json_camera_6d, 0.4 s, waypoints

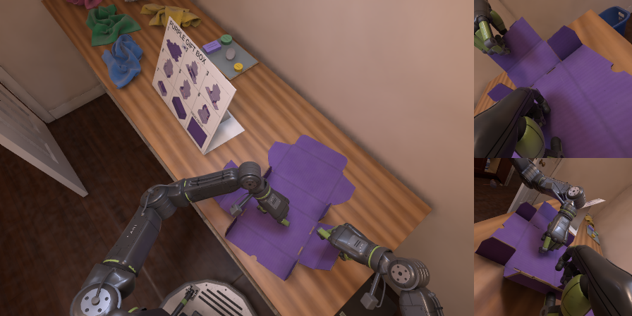R 267 252 787, -12 32 94, -70 -70 15, 23, tips 16 22 104, 16 77 108, 6 43 74, -10 40 66, -22 39 60. L 118 201 916, 2 45 89, -83 -49 26, 26, tips 15 -18 106, 16 -75 107, 6 -43 75, -10 -40 66, -22 -39 60. Base. Camera 1666, 0 -45 -89
{"right": {"position": [0.267, 0.252, 0.787], "rotation": [-0.701, 0.643, -0.310, -0.703, -0.695, 0.148], "gripper": 0.023, "thumb": [0.016, 0.022, 0.104], "index": [0.016, 0.077, 0.108], "middle": [0.006, 0.043, 0.074], "ring": [-0.010, 0.040, 0.066], "little": [-0.022, 0.039, 0.060]}, "left": {"position": [0.118, 0.201, 0.916], "rotation": [-0.560, 0.745, -0.362, -0.829, -0.495, 0.262], "gripper": 0.026, "thumb": [0.015, -0.018, 0.106], "index": [0.016, -0.075, 0.107], "middle": [0.006, -0.043, 0.075], "ring": [-0.010, -0.040, 0.066], "little": [-0.022, -0.039, 0.060]}, "base": [0.000, 0.000, 0.000]}

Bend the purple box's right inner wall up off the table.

{"right": {"position": [0.222, 0.212, 0.777], "rotation": [-0.701, 0.642, -0.311, -0.702, -0.697, 0.146], "gripper": 0.027, "thumb": [0.016, 0.018, 0.106], "index": [0.016, 0.077, 0.108], "middle": [0.006, 0.044, 0.074], "ring": [-0.010, 0.040, 0.066], "little": [-0.021, 0.039, 0.059]}, "left": {"position": [0.116, 0.210, 0.931], "rotation": [-0.558, 0.739, -0.378, -0.830, -0.499, 0.249], "gripper": 0.035, "thumb": [0.017, -0.015, 0.107], "index": [0.014, -0.086, 0.111], "middle": [0.006, -0.043, 0.074], "ring": [-0.010, -0.040, 0.066], "little": [-0.021, -0.039, 0.059]}, "base": [0.000, 0.000, -0.001]}
